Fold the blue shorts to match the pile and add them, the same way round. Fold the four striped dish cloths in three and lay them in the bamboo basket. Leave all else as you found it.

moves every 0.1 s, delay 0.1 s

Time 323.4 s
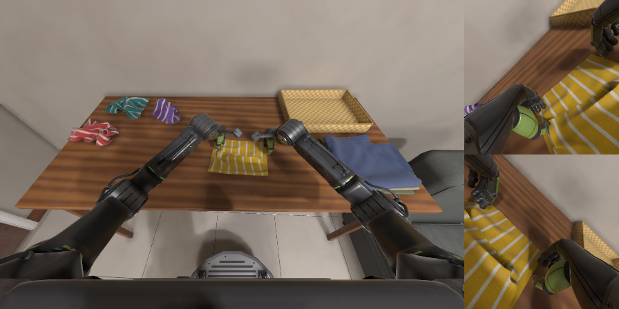C552 R542637366500600501491499600026t515526625i521567626m504567625r488568621l472570609e593603283 L491637370500600499481499402026t515474625i521433626m504433625r487432621l472431609e434603292 E500552

R500499499
hold
hold
hold
R498499498500499500500t500490500i500511500m500511500r500511500l500510500 Lt500510500i500490500m500490500r500490500l500489500
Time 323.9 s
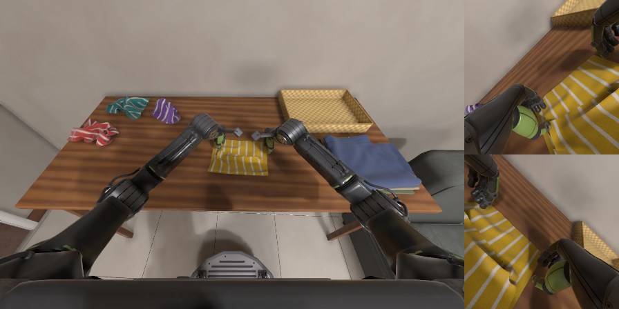C552 R542637367500600502491498600026t515526625i521567626m504567625r488568621l472570609e593603283 L491637370500600500482500402026t515474625i521433626m504433625r487432621l472431609e434603292 E500552

R497498496t500478500i500523500m500518500r500522500l499521499 L499499497t500522500i500478500m500482501r500482501l499478499
R495498493500497500500t500477500i500523500m500522500r500520500l500521498 L498499495500499500500t500523500i500477500m500477500r500477500l500478498
R494499491500495500500m500515499r500514500 L497499494
R493499490500495500500 L497498494500498500500
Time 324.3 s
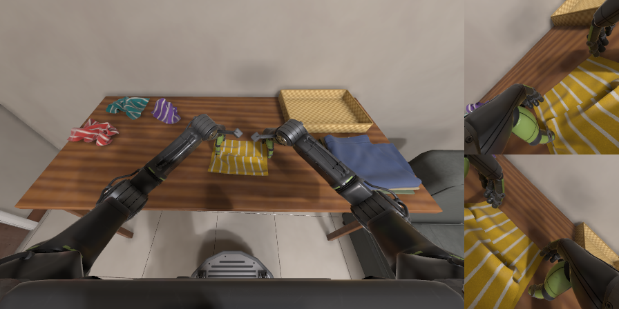C552 R541637365500600501487499599069t515505625i521590626m504588626r488589622l471593608e594603283 L491637369500600500483500402069t514495625i521410626m504412626r487411622l472407608e434604291 E500552

R492498490499495500500m500503500 L497498493
R492498490499494500500 L497498493500499500500
R492498490500494500500 L497499493500499500500
R493499490500495500500 L497499493500498500500
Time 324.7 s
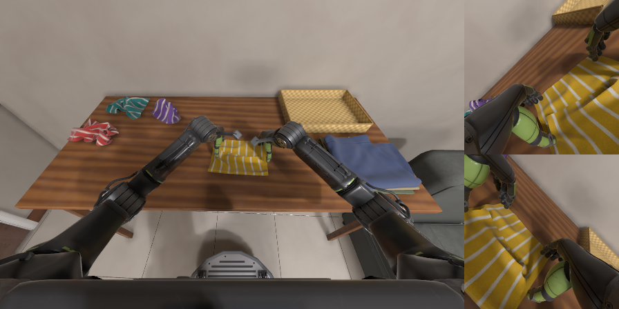C552 R538636361500600501479499598077t515501625i521593626m504593625r487593622l472594607e594603282 L490637367500600500485500401076t514499625i521408626m504408625r487407621l472406607e432605290 E500552

R493499490500495500500 L497498493
R492498490500495500500 L497498493500499500500
R492498490500495500500 L497499493500498500500
R492498490500495500500 L497499493
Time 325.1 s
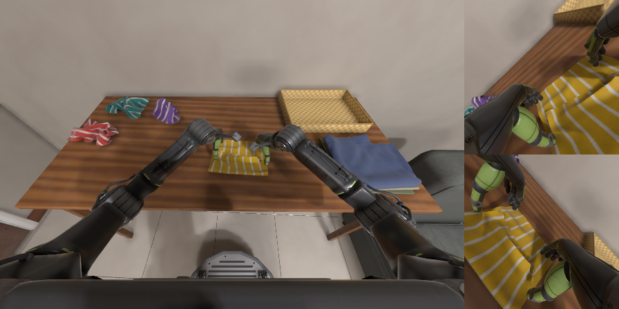C552 R534636357500600501472499596077t515501625i521593626m504593625r487593622l472594607e595604281 L488636364500600500487500401076t514499625i521408626m504408625r487407621l472406607e431606289 E500552

R493499490500495500500 L497498494500499500500
R494499493500496500500 L498498495
R497499495500497500500 L499499497
L499499498
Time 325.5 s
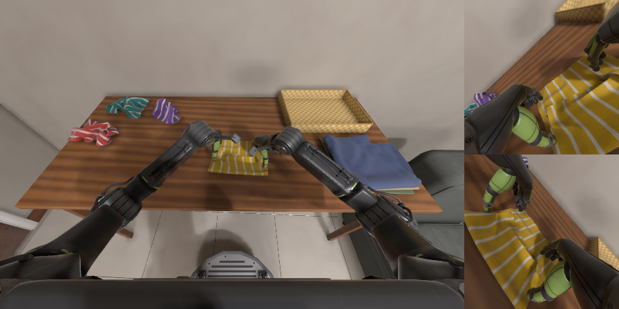C552 R532636354500600501466499594077t515501625i521593626m504593625r487593622l472594607e596604280 L488636362500600500488500401076t514499625i521408626m504408625r487407621l472406607e430607287 E500552

R499499499
hold
hold
R500505499 L500506499500499500500
R500511499 L500511499e499501498
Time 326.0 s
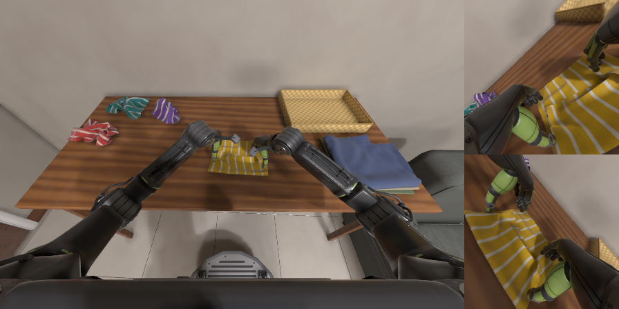C552 R532636354500600501465499594077t515501625i521593626m504593625r487593622l472594607e596604280 L487636362500600500488500401076t514499625i521408626m504408625r487407621l472406607e430607287 E500552

R500509499 L500509498
R500502499 L499502499
hold
hold
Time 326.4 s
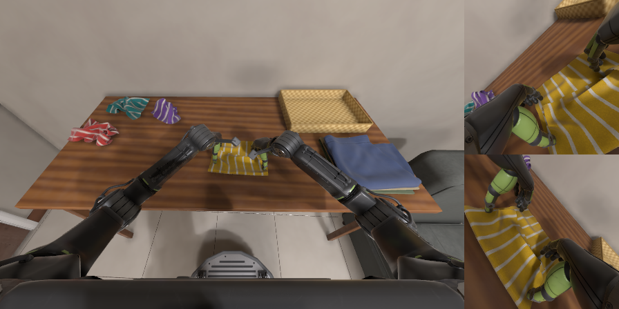C552 R532640354500600501465499594077t515501625i521593626m504593625r487593622l472594607e596605279 L487640362500600500489500401076t514499625i521408626m504408625r487407621l472406607e429608286 E500552

hold
R500501499 L500501499
R500502499 L500503499
R500504499 L500504499
R500504499 L500504499
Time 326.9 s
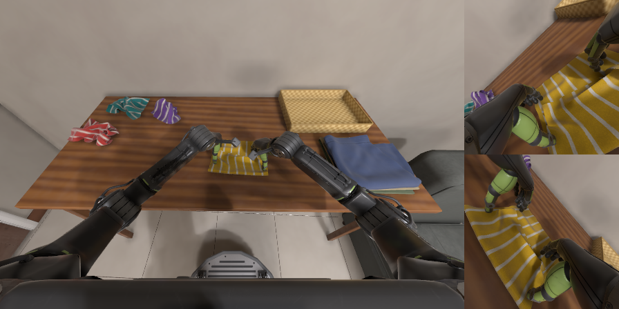C552 R532640354500600501465499594077t515501625i521593626m504593625r487593622l472594607e596605278 L487641362500600500489500401076t514499625i521408626m504408625r487407621l472406607e429608286 E500552

R500505499 L500504499
R500505499 L500504499
R499504499t500502500i500499500m500499500r500495500l501496501 L499503499
R499502500t500508500i500497500m500497500 L499502499t501498500i500501500m500501500r500506500l500505502
